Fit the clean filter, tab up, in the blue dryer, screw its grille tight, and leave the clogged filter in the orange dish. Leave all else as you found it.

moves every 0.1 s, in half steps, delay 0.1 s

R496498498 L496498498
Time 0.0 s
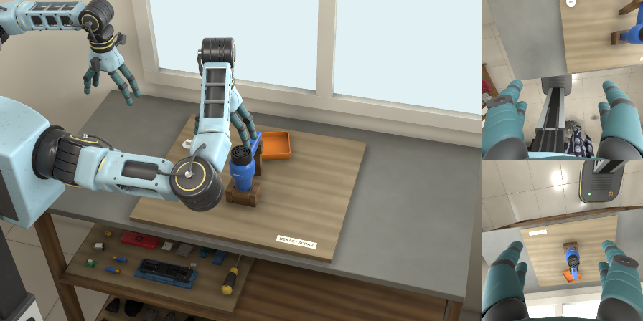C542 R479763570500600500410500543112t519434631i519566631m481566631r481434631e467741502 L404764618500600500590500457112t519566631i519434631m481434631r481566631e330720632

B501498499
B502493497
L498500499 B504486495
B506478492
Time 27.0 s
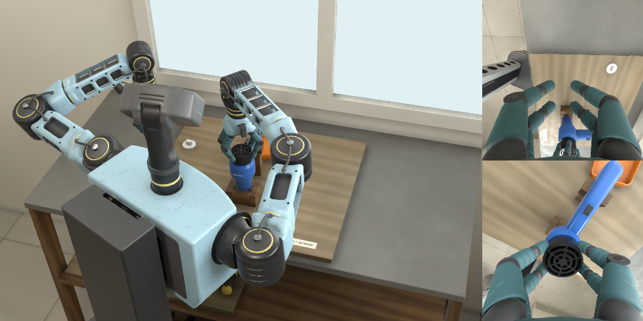C542 R485815613500600499589500545038t519473630i519528631m481528631r481472631e517763543 L424800626500600500529500596022t519519631i519481631m481481631r481519631e357770600

R501498496501368502500
R501498496501370502500
R501498496501370502500
R501498498500372500500
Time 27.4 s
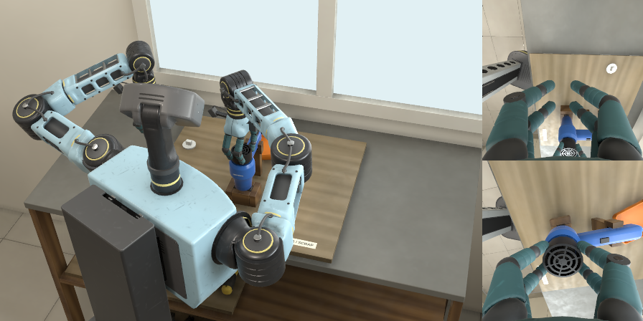C542 R486815613500600500528500596039t519473630i519528631m481528631r481472631e517764543 L424800626500600500529500596022t519519631i519481631m481481631r481519631e357770600

R499498498500390500500
R499498498500416500500
R501496496500452500500
R501492496
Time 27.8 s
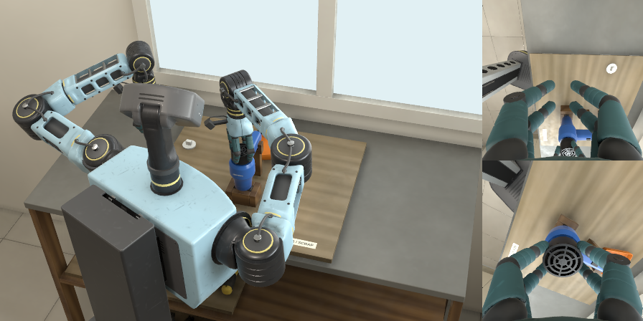C542 R485815613501600500474500597038t519473630i519528631m481528631r481472631e517764543 L424800626500600500529500596022t519519631i519481631m481481631r481519631e357770600

R501488496500494500500
R499486498
R499488496
R499492496
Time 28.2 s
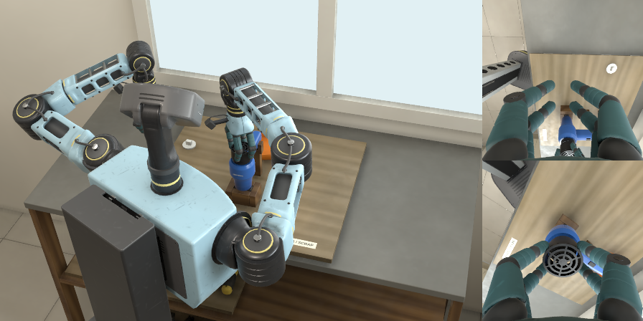C542 R486813613501600500469500595038t519473630i519528631m481529631r481472631e517763543 L424800626500600500529500596022t519519631i519481631m481481631r481519631e357770600

R501494496
hold
hold
hold
R499484496
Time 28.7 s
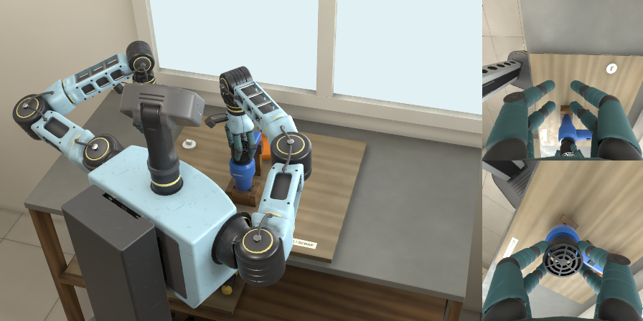C542 R486812613501600500469500595038t519473630i519528631m481529631r481472631e517762543 L424800626500600500529500596022t519519631i519481631m481481631r481519631e357770600

R504470493 L503498497
R523460476500504500500 L519498493499500498500
R545460457500508500500 L540498488499500496500
R570468436500510500500 L570498482498500492500
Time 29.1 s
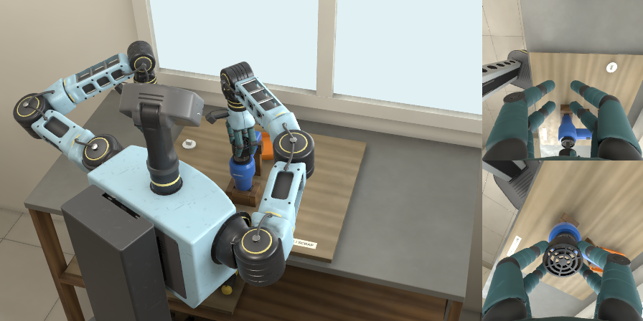C542 R488807611501600500471500596038t519473630i519528631m481529631r481472631e519760543 L426800626501600499529500596022t519519631i519481631m481481631r481519631e358769600

R584476425501512502500 L595498477497500488500
R590484417501512502500 L611498473496500486500
R591490414498512501500 L616498470496500485500
R590496415498512501500 L616498470496500485500e570466546
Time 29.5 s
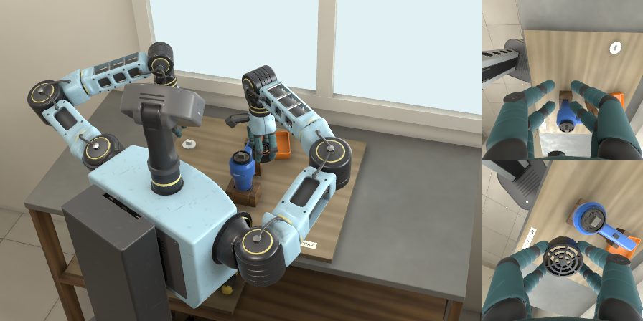C542 R504803597500600501478499598038t519473630i519528631m481529631r481472631e542759530 L446800622508600497529500596022t519519631i519481631m481481631r481519631e369764610

R590498415498512501500 L616500470496500485500e575466543
R591500414498512501500 L619500471498500484500e576466538
R591500414498512499500 L619504471496500485500
R588502417498512501500 L619506471495500483500
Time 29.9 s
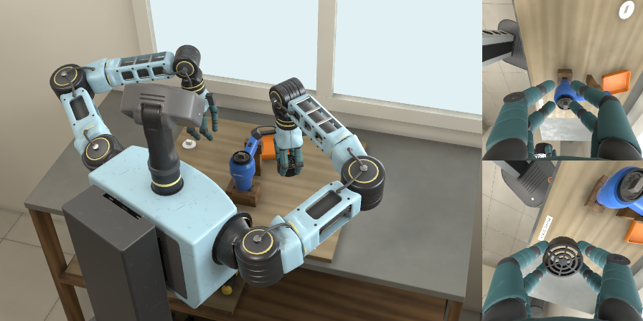C542 R521803582500600501486499599038t519473630i519528631m481529631r481472631e556760514 L468800617516599495529500596022t519519631i519481631m481481631r481519631e383758618

R582502425498512501500 L615510472495498483500
R565504440 L595512477498498486500
R546502455498506499500 L574512481499500488500
R524502473 L545512488
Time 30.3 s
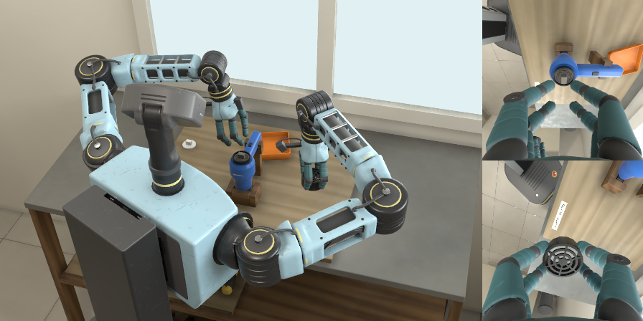C542 R534804571500600501491499600038t519473630i519528631m481529631r481472631e563761501 L486803613524597493529500596022t519519631i519481631m481481631r481519631e397756621

L525510493498500494500
L510508497
hold
L499502498
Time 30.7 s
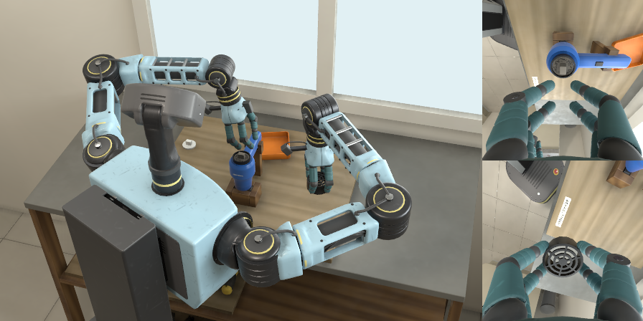C542 R535804569500600500492500600038t519473630i519528631m481529631r481472631e563762499 L490804612526596492529500596022t519519631i519481631m481481631r481519631e399756622

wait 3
R499498498
hold
L498498499
R498498499
hold
hold
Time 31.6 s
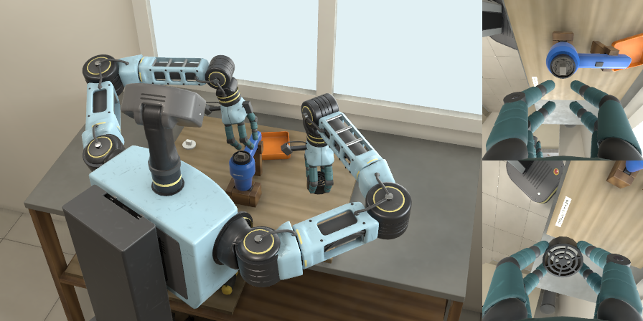C542 R535804569500600500492500600038t519473630i519528631m481529631r481472631e563761499 L489805612526596492529500596022t519519631i519481631m481481631r481519631e399756622

hold
L499514498501498498500t500499499i500502499m500502499r500498499
L499530498t500499500i500501500m500501500r500499500
L499542498499496498500
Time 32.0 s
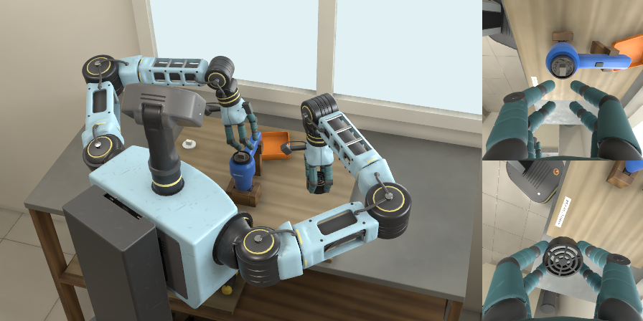C542 R535804569500600500492500600038t519473630i519528631m481529631r481472631e563761500 L490806612527596493528499596021t519518631i519482631m481482631r481518631e399757622

L497546497
L499540496500498500500e502508501
L499532496e502506501
L499516498e504502501
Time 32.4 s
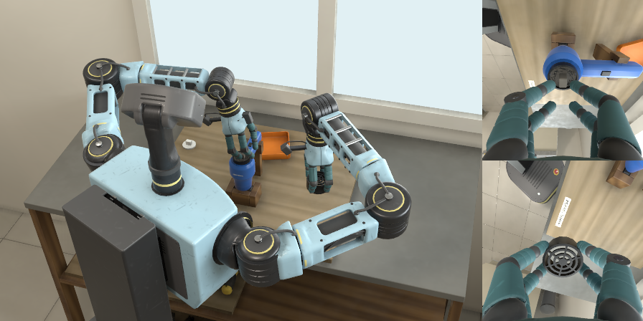C542 R535804570500600500492500600038t519473630i519528631m481529631r481472631e563761500 L489814612527596493527500596020t519518631i519482631m481482631r481518631e398759622

Le500498500
hold
Li500499500
L499500498
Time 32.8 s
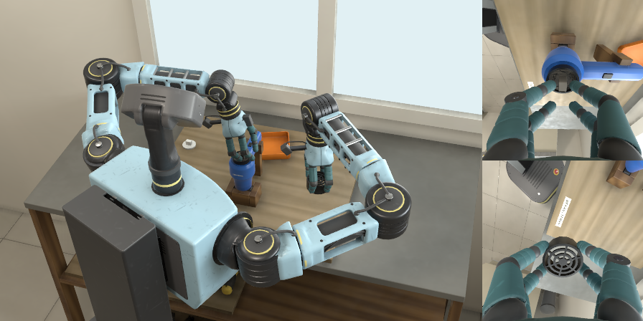C542 R535804569500600500492500600038t519473630i519528631m481529631r481472631e563762500 L489815612527596493527500596019t519518631i519483631m481482631r481518631e398759622

Lt500496500i500505500m500505500r500495500
hold
L499500498500498500500t500495500m500505500r500495500
Li500502500
Rt499523492i501461482m501461482r501539482 L499500498500500500500t500496498i500507497m500508497r500493497
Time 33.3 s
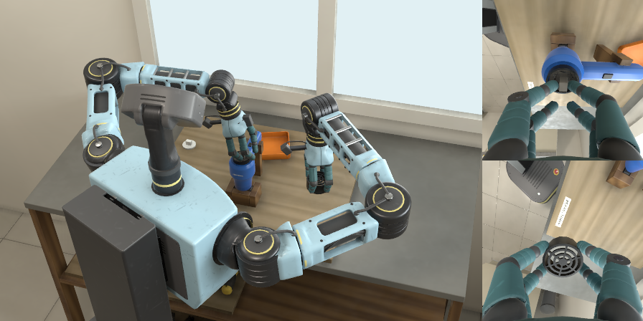C542 R535804570500600500492500600038t519473630i519528631m481529631r481472631e563762500 L489815612527596493526500596011t519514631i519487631m481486631r481514631e398759622

Ri501461482m501461482r501539482 Lt500492496i500513494m500513494r500487494
Ri501461482m501461482r501539482 Lt500490495i500517492m500516492r500484492
Ri501461482m501461482r501539482 Lt500492497i500513495m500509496r500491496
Ri501461482m501461482r501539482 L499496496t500496500i500507498m500502500r500498500
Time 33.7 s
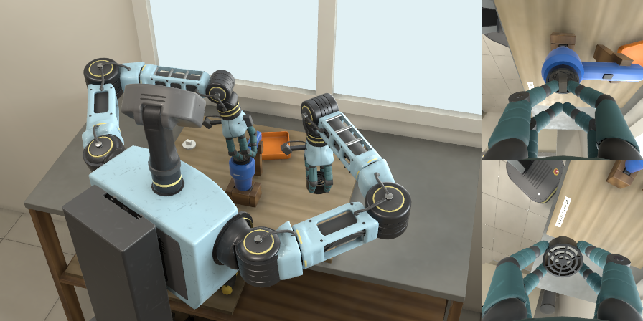C542 R535804570500600500492500600038t520473630i519528631m481528631r481472631e563762500 L490816612527596493526500596007t519512630i519489630m481494628r481506628e398759622

Ri501461482m501461482r501539482 L499484496t500496499
Ri501461482m501461482r501539482 L502470499
Ri501461482m501461482r501539482 L518456512500494500500i500508497
Ri501461482m501461481r501539481 L536448528500488500500
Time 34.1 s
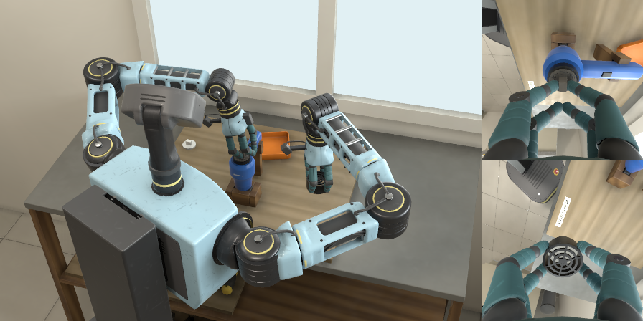C542 R535804570500600500492500600038t520473630i519528631m481528631r481472631e563761500 L490813612527596493526500596008t519512631i519488631m481493629r481507629e398758622

Ri501461482m501461481r501539481 L558446549501482502500
Ri501461482m501461482r501539482 L572450570501480502500
Ri501461482m501461482r501539482 L574460586501478502500t500495498i500510496m500504498r500495498
Ri501461482m501461482r501539482 L567470598502476499500t500493498i500512495m500506497r500494497
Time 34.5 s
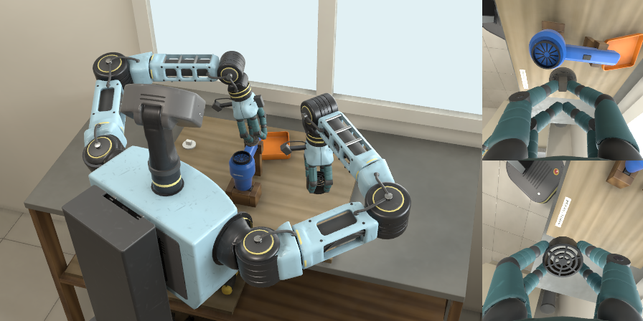C542 R535804570500600500492500600038t520473630i519528631m481528631r481472631e563761500 L499804620526596495517501598008t519512630i519488631m481493629r481507629e408755622

Ri501461482m501461482r501539482 L555486608502474499500t500492497i500514494m500508496r500492496
Ri501461482m501461482r501539482 L542502613502474499500t500491496i500516493m500510495r500490495
Ri502461482m502461482r502539482 L528524615502474499500t500490495i500517492m500511494r500489494
Ri502461482m502461482r502539482 L515544612504474499500t500489495i500518491m500512494r500488494
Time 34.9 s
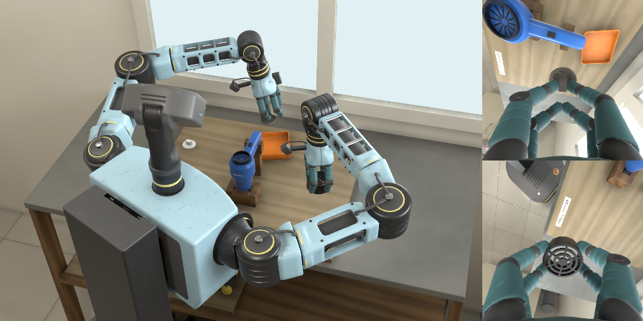C542 R535804569500600500492500600038t520473630i519528631m481528631r481472631e563761500 L510801640526597498503501600007t519512630i519489631m481494629r481506629e421755621

Ri502461482m502461482r502539482 L504568602504474499500
Ri502461482m502461481r502539481 L494586590504476499500
Ri502461482m502461481r502539481 L490600573503476497500
Ri502461482m502461481r502539481 L488610557503476497500
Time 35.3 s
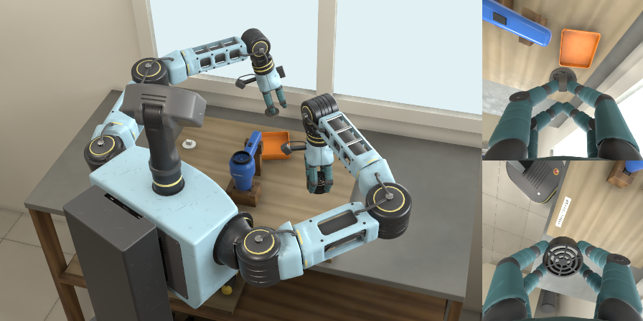C542 R535804570500600500492500600038t520473630i519528631m481528631r481472631e563761500 L512811659526597502487501599006t519511630i519489630m481494628r481506628e430760620

Ri502461482m502461482r502539482 L487616538504474499500
Ri502461482m502461482r502539482 L490614525502476499500
Ri502461482m502461481r502539481 L491594513502482499500
Ri502461482m502461481r502539481 L495568503502486499500
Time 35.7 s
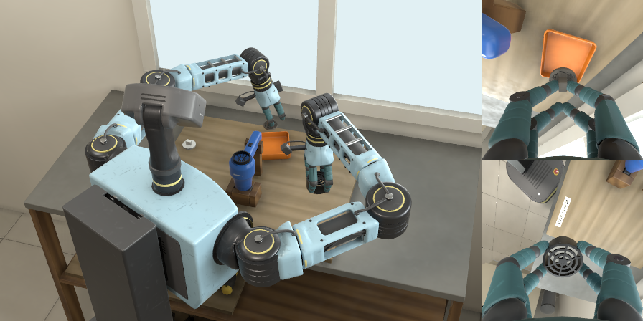C542 R535804570500600500492500600038t520473630i519528631m481528631r481472631e563761500 L510834668526596507471501596006t519511630i519489630m481494628r481506628e433772620

Ri502461482m502461481r502539481 L496538499
Ri502461482m502461481r502539481 Lt500494498i500512495m500506497r500494497
Ri502461482m502461481r502539481 Lt500497499i500508497m500501499r500499499
Ri502461482m502461481r502539481
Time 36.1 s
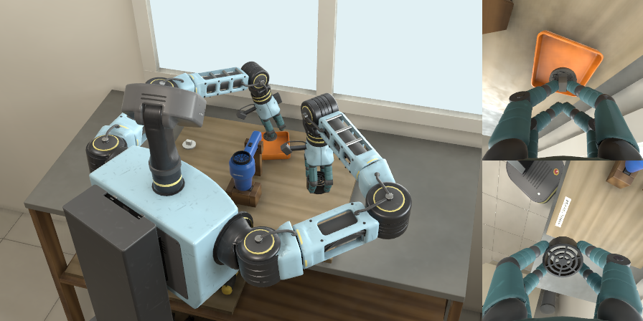C542 R535804569500600500492500600038t520473630i519528631m481528631r481472631e563761500 L510841668525596509467500594007t519512630i519489630m481494628r481506628e434774620

Ri502461482m502461481r502539481
Ri502461482m502461482r502539482 L499502496i500507497
Ri502461482m502461482r502539482 L497514497
Ri502461482m502461481r502539481 L497528497
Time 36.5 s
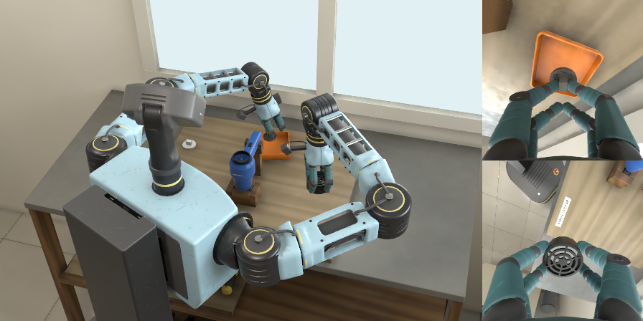C542 R535804570500600500492500600038t520473630i519528631m481528631r481472631e563761500 L510841668526596509467500594008t519513631i519489631m481493629r481507628e434774620

Ri502461482m502461481r502539481 L497542497498500501500
Ri502461482m502461481r502539481 L498548499
Ri502461482m502461482r502539482 L498542499
Ri502461482m502461482r502539482 L498530499
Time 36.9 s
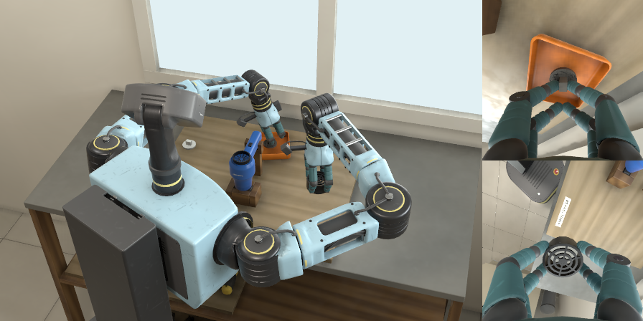C542 R535804570500600500492500600038t520473630i519528631m481528631r481472631e563761500 L510849668525596508467501594008t519513631i519489631m481493628r481507628e436778618

Ri502461482m502461482r502539482 L497516497
Ri502461482m502461481r502539481
Ri502461482m502461481r502539481
Ri502461482m502461482r502539482
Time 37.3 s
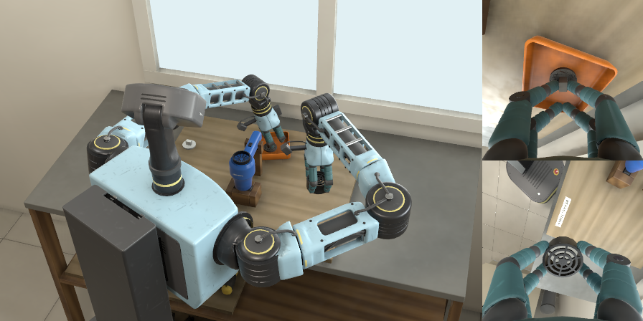C542 R535804569500600500492500600038t520473630i519528631m481528631r481472631e563761500 L509852668525596508467501594008t519513630i519489631m481493628r481507628e437780618

Ri502461482m502461482r502539482
Ri502461482m502461482r502539482 Lt500497499i500506498
Ri502461482m502461482r502539482 Lt500499500i500502500m500501500r500499500
Rt498523493i502461482m502461482r502539482 Lt500501500i500499500m500499500r500501500
Ri502461482m502461482r502539482 Lt500503500i500497500m500497500r500503500
Ri502461482m502461481r502539481 L497496497t500505500i500495500m500495500r500505500
Rt499523492i502462482m502461481r502539481 L496482499500502500500
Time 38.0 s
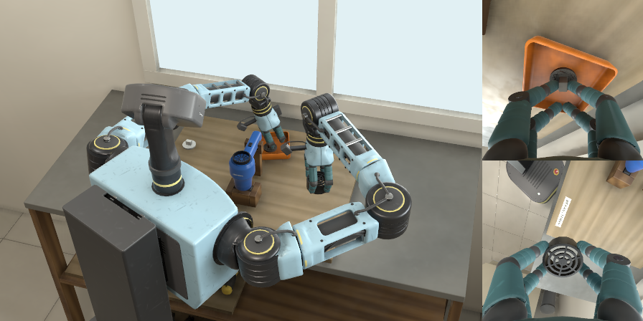C542 R535804569500600500492500600039t519473630i519528631m481528631r481472631e563761500 L510852668525596508467501594011t519514631i519487631m481492629r481508629e437780618

Ri502462482m502461481r502539481 L486464502501506502500i500496500m500495500r500505500
R499498498i502462482m502461481r502539481 L455456512502516506500i500497500m500494501r500505501
Ri502462482m502461481r502539481 L419458521503526512500t500501500m500494502r500506502
Ri502462482m502461481r502539481 L391466526502532514500m500495502r500505502e434468523
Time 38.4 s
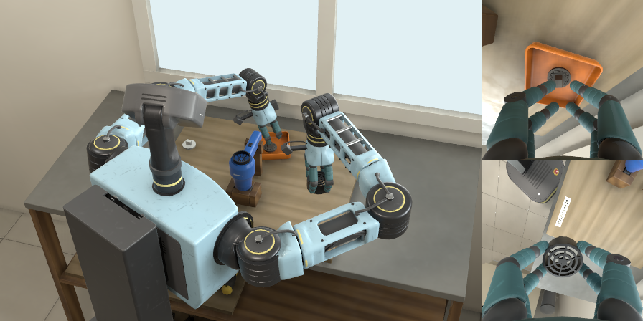C542 R535804569500600500492500600039t519473630i519528631m481528631r481472631e563761500 L505847670523597507472499596020t519518631i519482631m481486629r481514629e434777619

Ri502462482m502461481r502539481 L380474525502536516500i500499500e426472519
Ri502462482m502461481r502539481 L375480520502536516500m500498501r500502501
Ri502462482m502461481r502539481 L373484512500536516500
Ri502462482m502461481r502539481 L371488504498538517500r500501500
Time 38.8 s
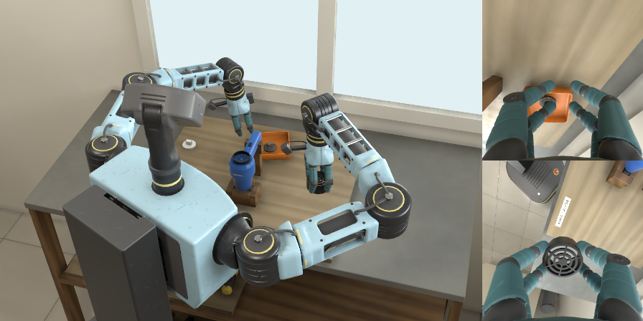C542 R535804570500600500492500600039t519473630i519528631m481528631r481472631e563761500 L484842674516599505494496600021t519519631i519481631m481482631r481518631e419772623

Ri502462482m502461481r502539481 L371490498498538517500m500499500r500501500
Ri502462482m502461481r502539481 L372496492498538515500
Ri502462482m502461481r502539481 L377500486498536515500
Ri502462482m502461481r502539481 L393504484497532513500
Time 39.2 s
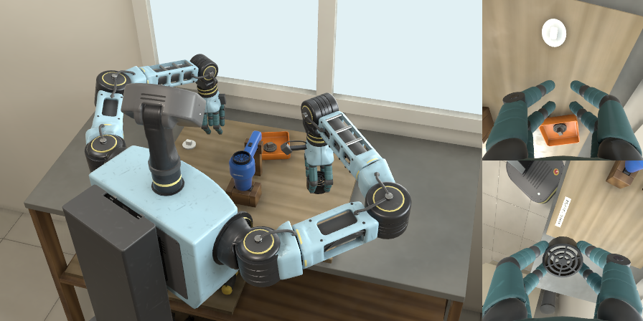C542 R535804570500600500492500600039t519473630i519528631m481528631r481472631e563761500 L458841674506600502521497598021t519519631i519481631m481481631r481519631e398769623

Ri502462482m502461481r502539481 L415508483497526511500
Ri502462482m502461481r502539481 L445510485498518509500
Ri502462482m502461481r502539481 L468510490497512505500
Ri502462482m502461481r502539481 L486508493
